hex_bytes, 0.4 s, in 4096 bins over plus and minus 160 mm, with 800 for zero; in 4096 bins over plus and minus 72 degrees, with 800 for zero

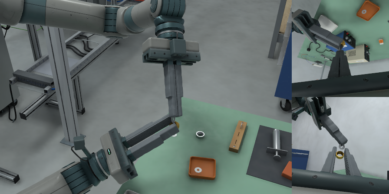R 51 512 608, 87 -42 27, 30 1 -95, 24. L 63 474 609, 5 69 -72, 92 24 29, 0. Camera 691, -1 58 82, 100 1 0

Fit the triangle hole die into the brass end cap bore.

800800800800800800DAA86A829855800800800FFA
